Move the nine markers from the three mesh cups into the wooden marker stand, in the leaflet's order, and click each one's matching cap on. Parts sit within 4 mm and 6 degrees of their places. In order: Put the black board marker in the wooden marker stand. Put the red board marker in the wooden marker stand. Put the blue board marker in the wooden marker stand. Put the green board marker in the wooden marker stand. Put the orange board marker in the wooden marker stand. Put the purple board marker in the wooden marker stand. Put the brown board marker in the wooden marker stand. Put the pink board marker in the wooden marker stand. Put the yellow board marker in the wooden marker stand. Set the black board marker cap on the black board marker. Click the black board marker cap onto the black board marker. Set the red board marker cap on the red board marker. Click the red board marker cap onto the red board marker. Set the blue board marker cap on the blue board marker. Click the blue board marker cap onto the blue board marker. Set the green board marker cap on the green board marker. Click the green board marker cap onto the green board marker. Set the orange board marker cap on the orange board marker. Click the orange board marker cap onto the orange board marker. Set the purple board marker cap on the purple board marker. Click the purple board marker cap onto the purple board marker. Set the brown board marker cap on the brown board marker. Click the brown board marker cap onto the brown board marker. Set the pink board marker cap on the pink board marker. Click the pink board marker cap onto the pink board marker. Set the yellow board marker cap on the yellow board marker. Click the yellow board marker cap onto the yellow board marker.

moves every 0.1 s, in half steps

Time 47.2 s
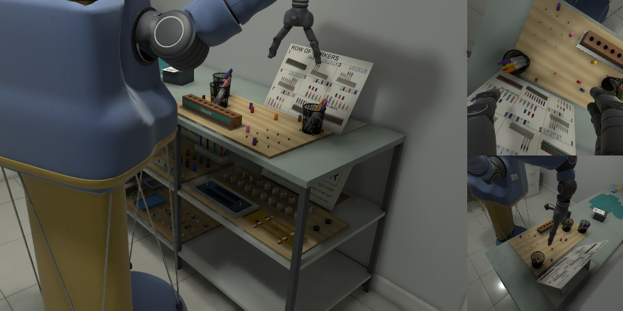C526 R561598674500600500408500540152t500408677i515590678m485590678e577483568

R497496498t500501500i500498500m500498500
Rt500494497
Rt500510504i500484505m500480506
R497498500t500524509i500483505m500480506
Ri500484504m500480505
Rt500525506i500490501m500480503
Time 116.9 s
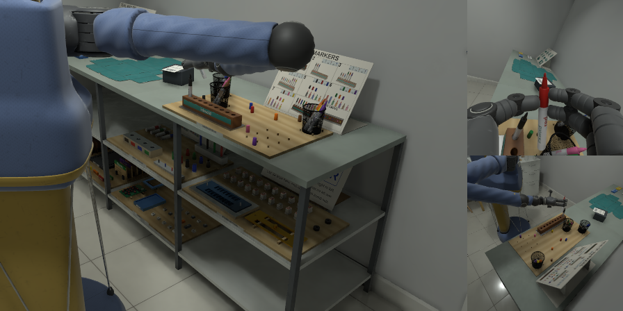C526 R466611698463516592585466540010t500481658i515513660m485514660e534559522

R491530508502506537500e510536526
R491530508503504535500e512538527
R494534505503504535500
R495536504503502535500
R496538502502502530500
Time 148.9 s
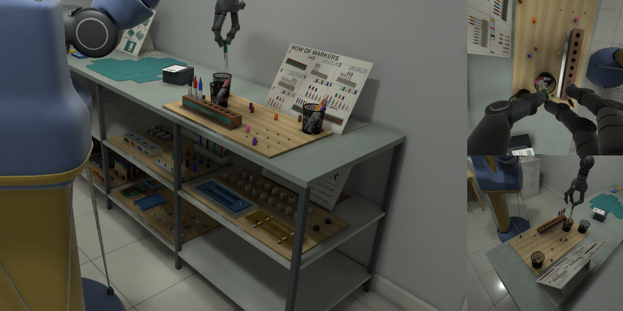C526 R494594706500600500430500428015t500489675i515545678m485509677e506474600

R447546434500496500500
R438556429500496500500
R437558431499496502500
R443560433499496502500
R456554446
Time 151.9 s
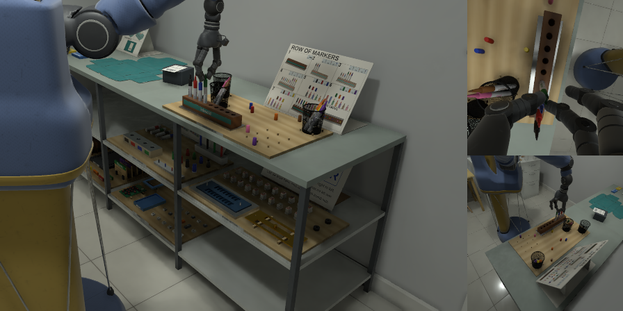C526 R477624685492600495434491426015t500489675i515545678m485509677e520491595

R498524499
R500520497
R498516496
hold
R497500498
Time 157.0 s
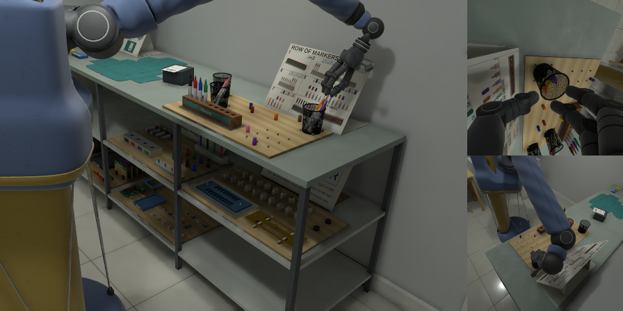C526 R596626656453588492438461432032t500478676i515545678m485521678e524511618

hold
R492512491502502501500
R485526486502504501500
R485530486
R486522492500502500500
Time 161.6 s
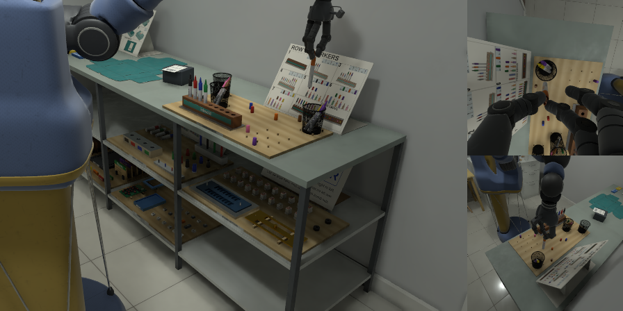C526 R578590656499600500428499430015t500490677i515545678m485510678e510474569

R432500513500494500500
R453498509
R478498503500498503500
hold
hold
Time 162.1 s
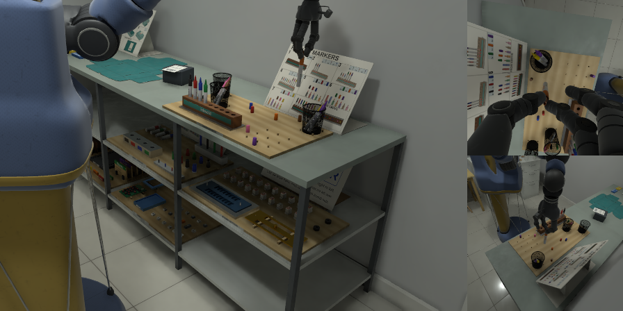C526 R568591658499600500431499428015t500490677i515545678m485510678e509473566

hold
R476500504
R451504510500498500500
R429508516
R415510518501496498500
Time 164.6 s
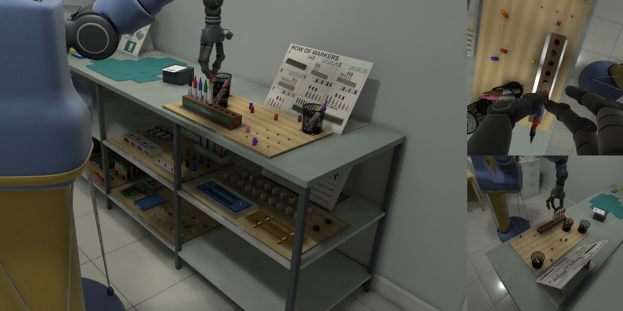C526 R483617679502600500442501419015t500490677i515545678m485510678e515482586

R500498497
R502500497
hold
R500500497
R497504498
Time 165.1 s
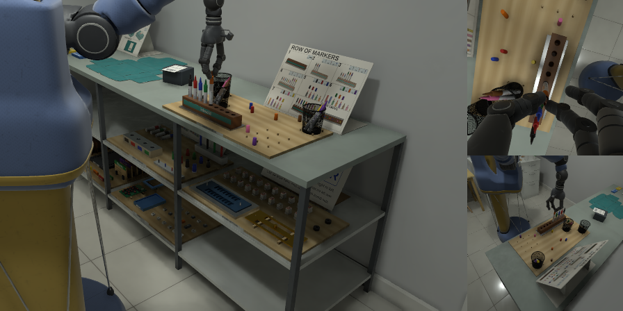C526 R484618679502600500442501419015t500490677i515545678m485510678e516483586

R497510498
R497512498
R498512499
R498516499
R498520496
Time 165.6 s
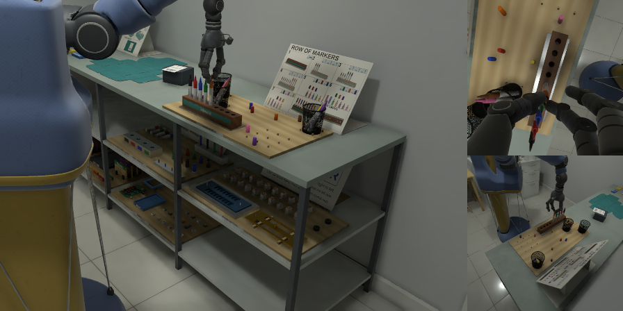C526 R484623679502600500442501419015t500490677i515545678m485510678e517485588

R498524496
R498524499
R498520499
R497514498
R497506498
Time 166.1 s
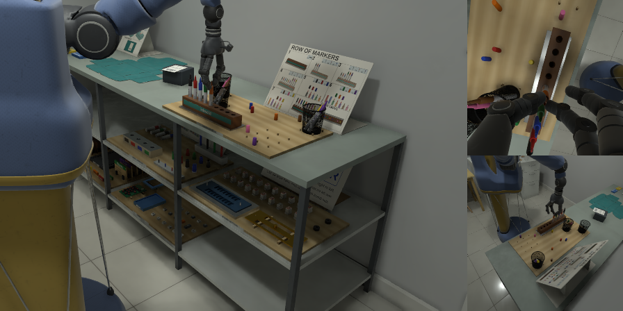C526 R484629678502600499442501419015t500490677i515545678m485510678e519489591

hold
R498498499
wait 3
Rt500497499m500503500
hold
hold
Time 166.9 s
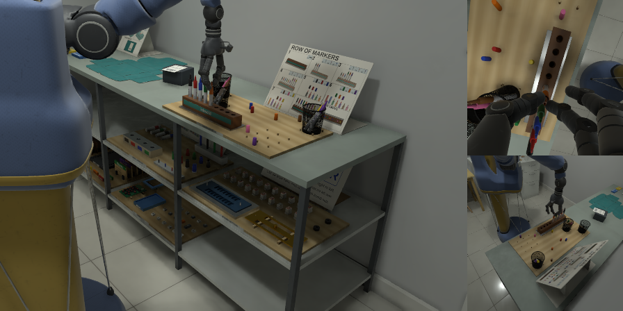C526 R484629679502600500442501419018t500488676i515545678m485512678e519489591

Rt500497499m500503499
Rt500496500m500503500
Rt500496500m500503500
Rt500495501m500504501
Rt500495501m500504501
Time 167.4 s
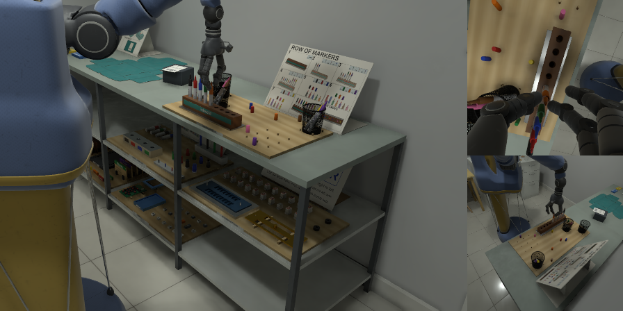C526 R484629679502600500442501419025t500483676i515545678m485516677e519489591

Rt500495501m500504501
Rm500504500
Rt500498500
hold
R497492498
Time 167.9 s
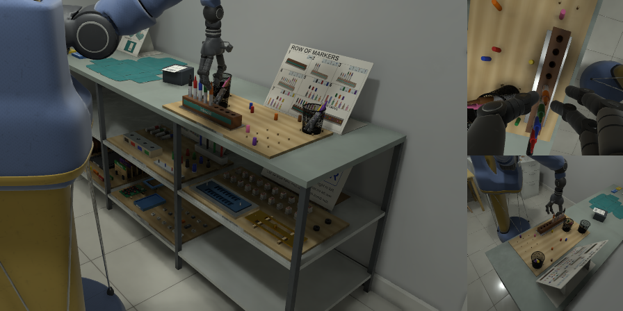C526 R484629679502600500442501419032t500478677i515545678m485521678e519489591

R500474497
R504450495
R517426491e478462460
R537414485
R560420481500504503500
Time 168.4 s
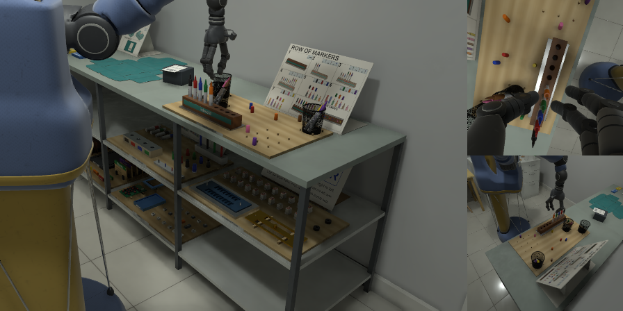C526 R488615677502600500442501419032t500478677i515545678m485521678e515481582

R581436474499506504500
R596456471498508509500
R599470470499512512500
R603482468497514513500
R604490467496514515500e503506482
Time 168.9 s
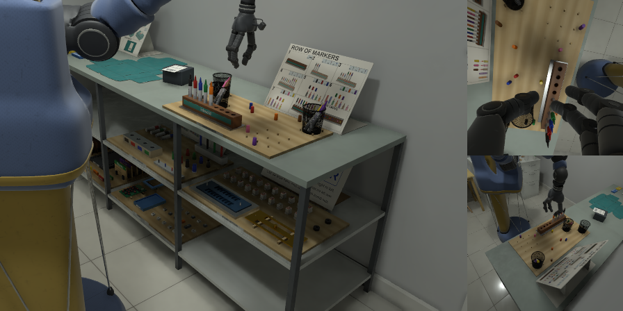C526 R513605671492600500435495424032t500478677i515545678m485521678e514480566

R604496467496516515500e507510498
R604502467493516515500
R604508467495516516500
R606512468495518516500
R604514467493518515500
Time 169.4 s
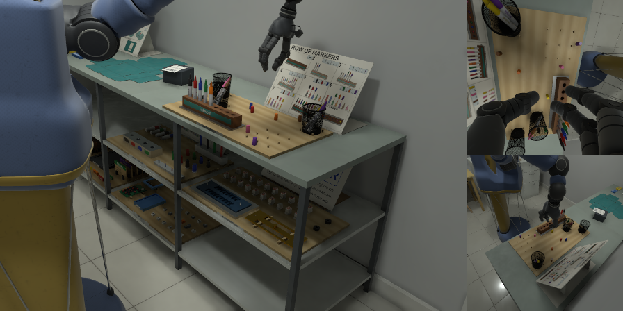C526 R542606663476597497427480435032t500478677i515545678m485521678e517484567

R603516468493516515500
R603518468493514515500
R601520467493514512500
R590518471494510508500
R578518474495508506500e519542580
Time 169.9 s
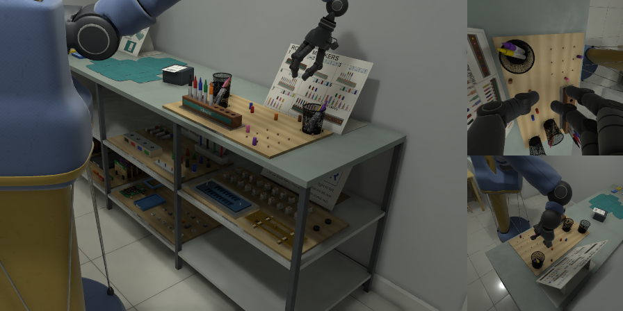C526 R569612656462592495423466447032t500478677i515545678m485521678e521490583

R574518476496506505500e520548582
R575522475498504503500
R576524473499504502500
R573530471
R568536471498500499500
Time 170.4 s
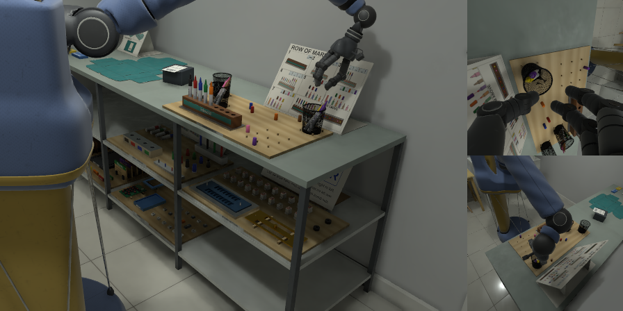C526 R590618650458591495422461451032t500478677i515545678m485521678e524501601

R546536480
R520532488
R503518492
R498504493
hold
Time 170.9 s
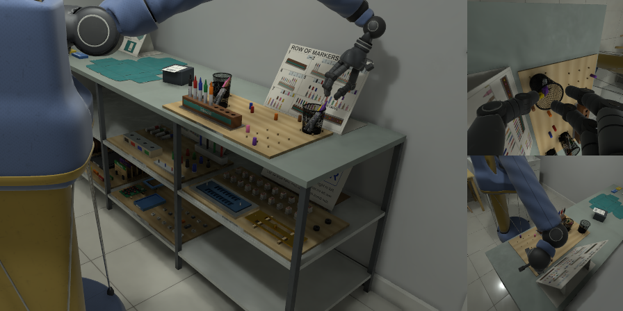C526 R597625647458591494422461451032t500478677i515545678m485521678e526507605

hold
hold
hold
R488512496501504498500
R481524492501508498500
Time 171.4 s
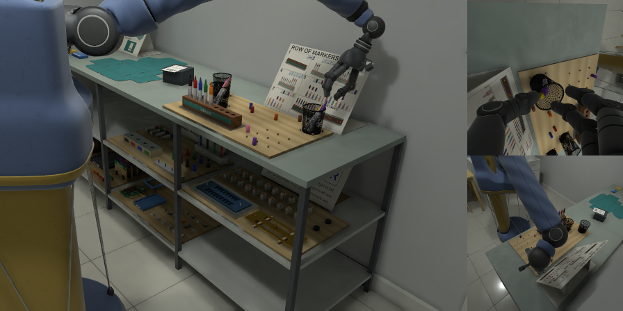C526 R596627647459591495421462452032t500478677i515545678m485521678e527508603

R482528491
R486520495500504500500
R486518499
R488514499
R491506498
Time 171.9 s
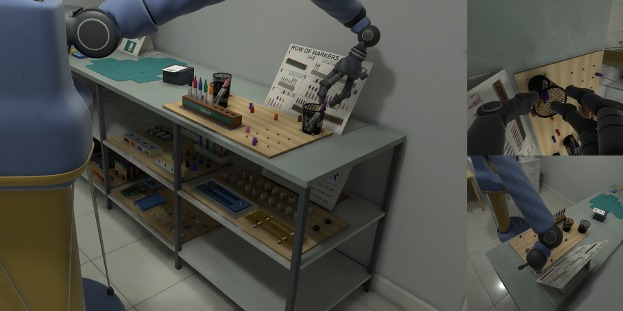C526 R593633646459591496420462454032t500478677i515545678m485521678e530511596

hold
hold
hold
Rt500503501m500497501
hold
Rt500503500
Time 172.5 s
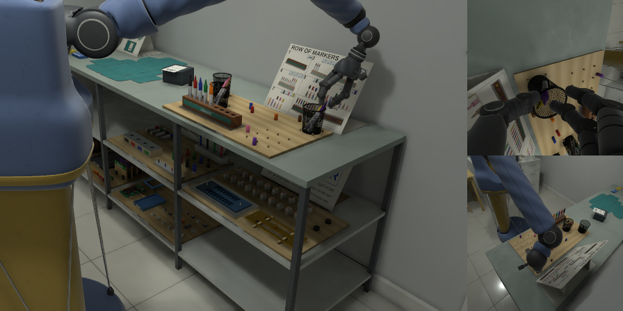C526 R593634646459591497420462454029t500480677i515545678m485519679e530511596

Rt500505499m500496500
Rt500505499m500496499
Rt500505499m500496499
Rt500505499m500496499
Rt500505499m500496499
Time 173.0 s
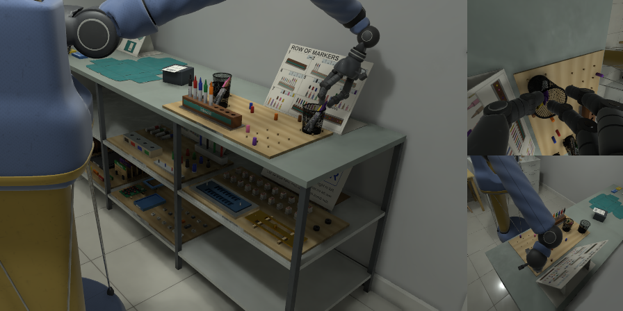C526 R593634646459591497420462454019t500487676i515545678m485514678e530511596

Rm500496499
Rm500496499
Rm500496499
Rt500502500
hold
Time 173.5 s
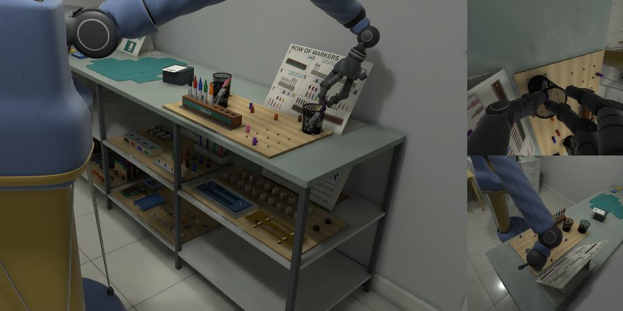C526 R593634646459591497420462454016t500489676i515545678m485511677e530511596

Rm500496499
Rt500502500
hold
R498484496501500498500m500495499
R500468497501500496500
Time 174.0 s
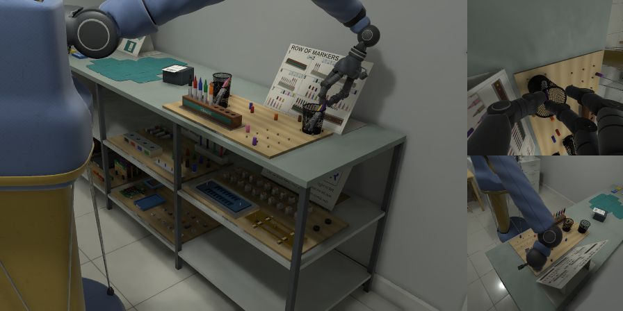C526 R593633646459591497420462454015t500490677i515545678m485510678e530510595

R497448498501500488500
R492434497501500483500
R489420494502500478500
R485414496501500476500
R484408498501500473500
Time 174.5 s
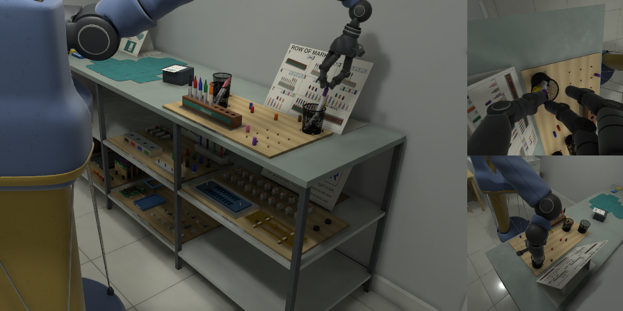C526 R592616646474597498415476454015t500490677i515545678m485510678e524495581

R481402498503500470500
R478398498503500470500
R475406496502498474500
R469426501500498480500
R453454509500494490500
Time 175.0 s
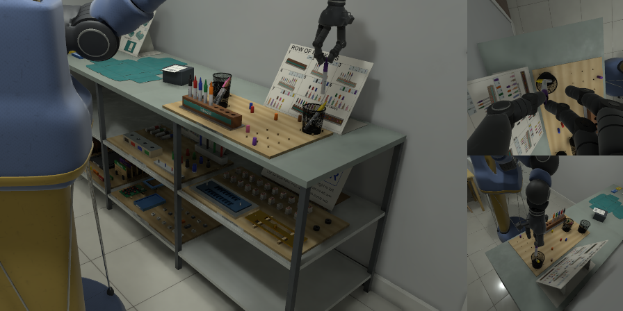C526 R586591646500600500412500452015t500490677i515545678m485510678e513478563

R434478517501490498500
R417494522500486503500
R414500522499486502500
R427502519500488500500
R446502514502490501500
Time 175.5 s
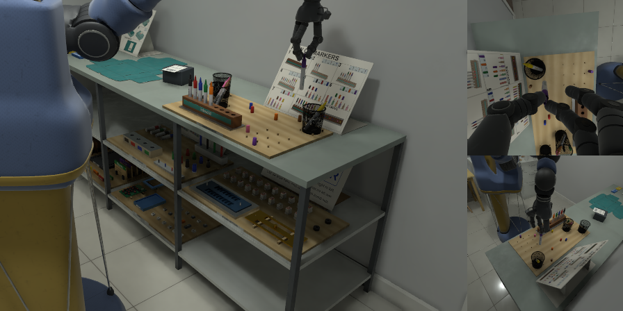C526 R566591651501600500418501443015t500490677i515545678m485510678e508474558

R474502505
hold
R498498499
hold
hold
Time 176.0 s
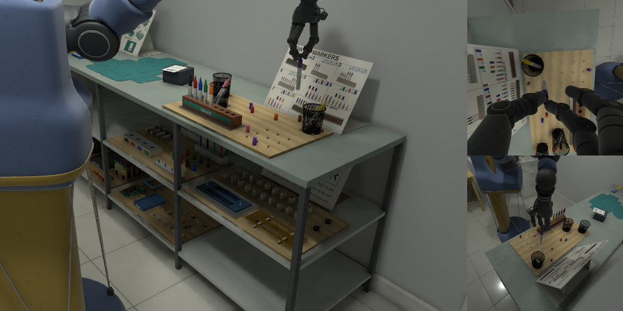C526 R565591652500600501419500442015t500490677i515545678m485510678e508474557

R475500503500498500500
R451504510
R428510518500498500500
R412514523500496500500
R402518525
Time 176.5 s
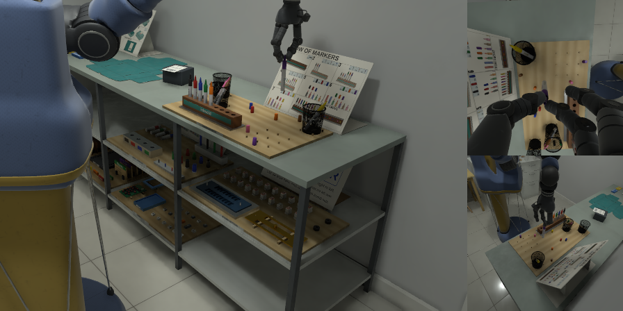C526 R548594656500600500420500440015t500490677i515545678m485510678e508474556

R400518528499496502500
R398518527500496503500
R398520527500494503500
R398520527500494503500
R398520527499494502500
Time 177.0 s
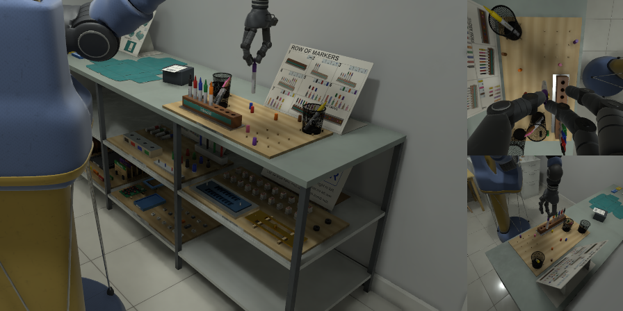C526 R524600663500600500423500436015t500490677i515545678m485510678e511477558

R398522527
R398522527500496503500e517516536
R399526526500496503500e518518542
R403532524500496503500e522524547
R418542520500496503500
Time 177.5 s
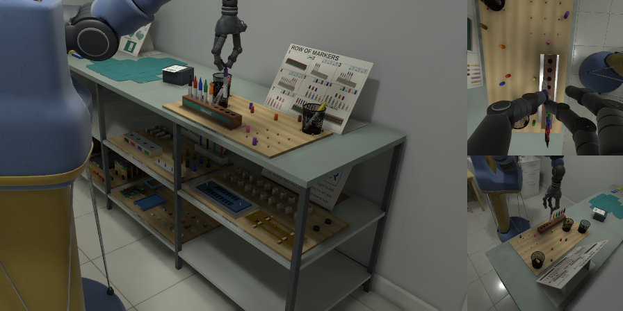C526 R495608670500600499425499433015t500490677i515545678m485510678e514480569

R439546516
R464542507500498503500
R483532502
R495518496
hold
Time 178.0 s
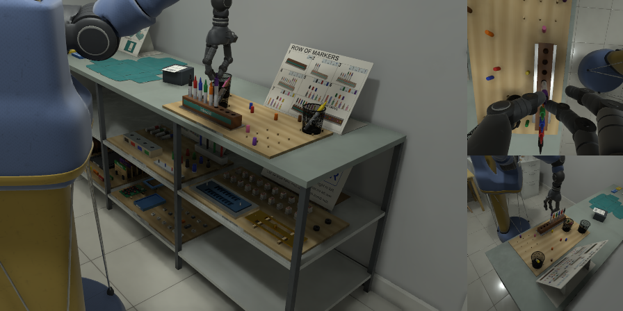C526 R489618672499600498426498433015t500490677i515545678m485510678e518486577

R498496499
hold
hold
hold
R497500498
R497502498
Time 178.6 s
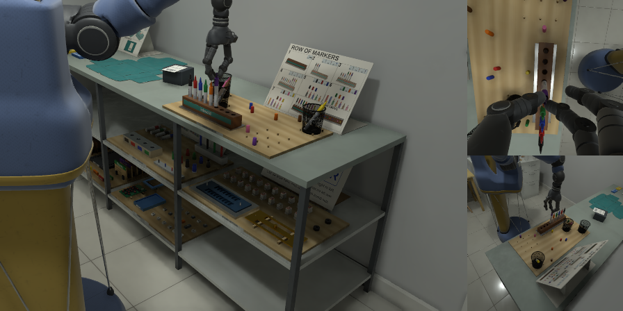C526 R489618672498600499426498432015t500490677i515545678m485510678e519486577

R498506499
R500508497
R500510497
R498512499
R498516499501500498500
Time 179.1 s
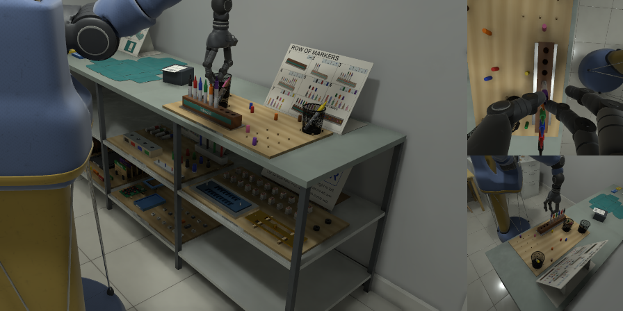C526 R489621672498600499426498432015t500490677i515545678m485510678e520488578

R497520498
R497522498
R498524499
R498522499
R497516498
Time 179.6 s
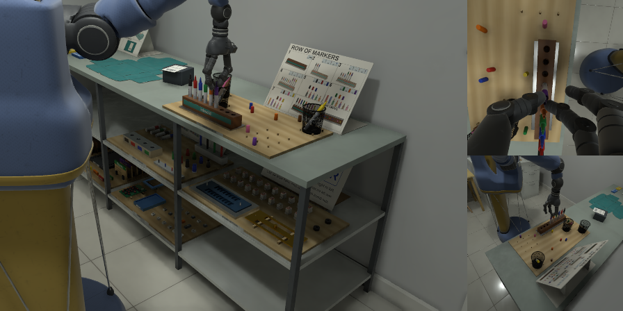C526 R489628672499600499426498432015t500490677i515545678m485510678e522492581

R497506498
hold
hold
Rt500497499m500503500
hold
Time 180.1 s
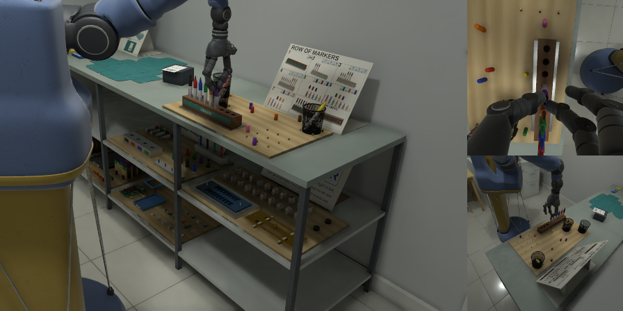C526 R489629672499600499426499432016t500489676i515545678m485510678e522492581

hold
Rt500497499m500503499
Rt500496500m500503500
Rt500495500
Rt500494501m500503500
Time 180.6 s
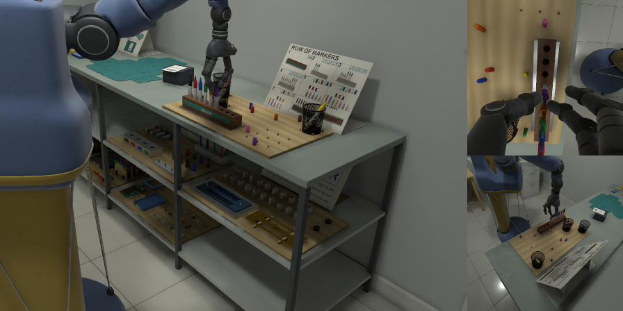C526 R489629672499600499426498432024t500483676i515545678m485514678e523492581

Rt500495501m500503500
Rm500503500
Rm500504500
Rt500499500m500504500
hold
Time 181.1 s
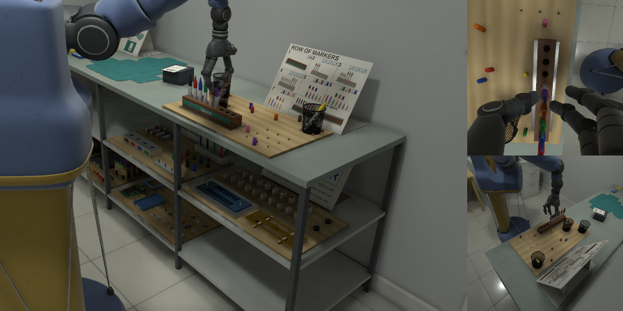C526 R489629672499600499426498432031t500479676i515545678m485519677e523492581

R498494499
R500476500500500503500
R503454502501500506500
R509434512500498510500
R515426527497498513500e485478493
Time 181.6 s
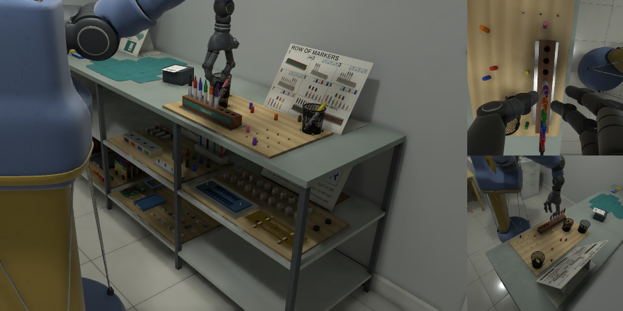C526 R490621674495600499427496432032t500478676i515545678m485521678e521489577

R525438550497498518500e492490519
R536458568497498520500e503508542
R544482580497498523500e512524563
R548504585497498523500
R546518581498498522500e523556581
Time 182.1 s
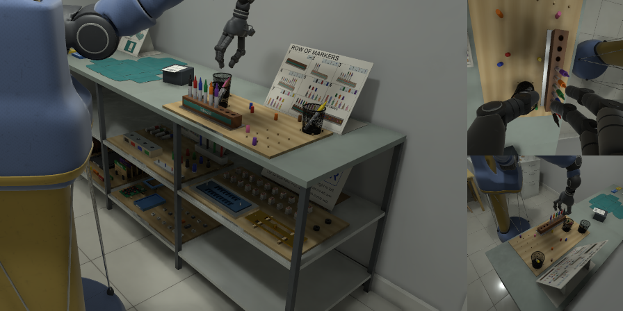C526 R499612692476597495431479431032t500478676i515545678m485521678e521491589

R541526575500498520500e536584574
R529536563501500516500e534584567
R518544552500500513500e518560565
R504542534501500508500e508540549
R496534515502500504500e508532526
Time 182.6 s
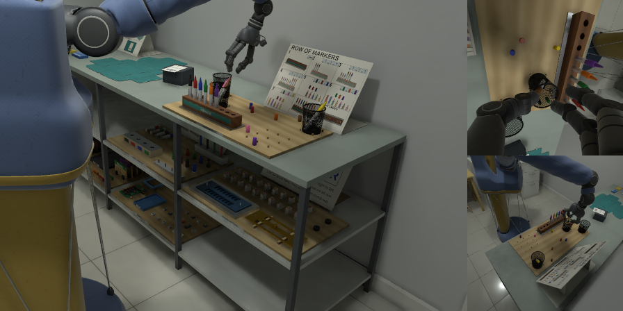C526 R506622708462592493435468431032t500478676i515545678m485521678e525506606

R493518502502500501500e507522511
R495504496
hold
hold
R496514505500500503500
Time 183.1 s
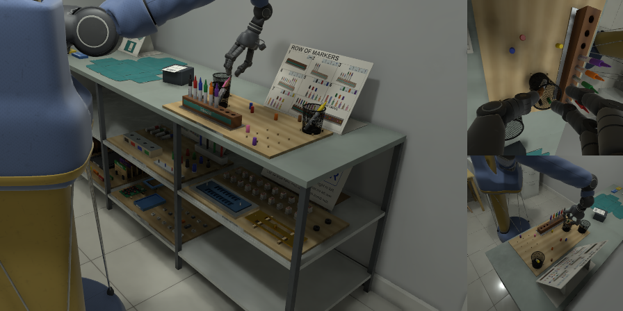C526 R505625709461592493436468431032t500478676i515545678m485521678e526508607

R494528511
R493530509500498503500
R492522504
R491518498
R490514497
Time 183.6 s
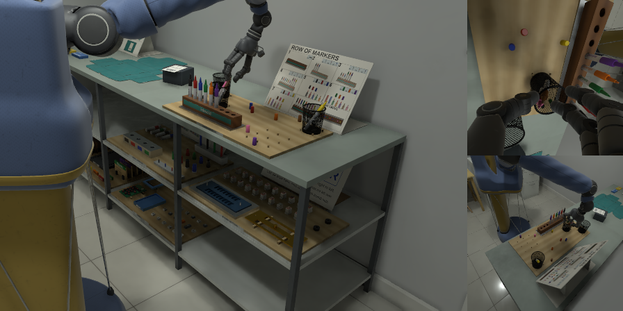C526 R504632711459591493437466430032t500478676i515545678m485521678e527512611

R492506497
hold
hold
Rt500503501m500497501
hold
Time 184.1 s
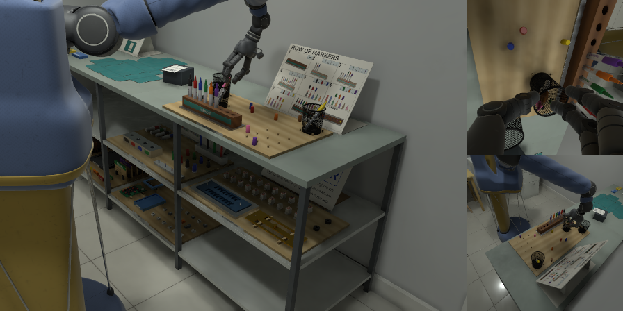C526 R503634711460591493437467430031t500479677i515545678m485520678e527513610

Rt500503501
Rt500505500m500497500
Rt500505499m500496499
Rt500506499m500496499
Rt500506498m500496499
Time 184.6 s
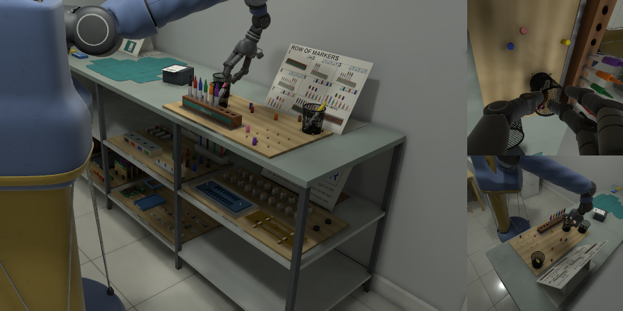C526 R503634711460591493437467430021t500487677i515545678m485515678e527513610

Rm500496500
Rt500503499
Rt500501500m500496499
Rm500496499
hold
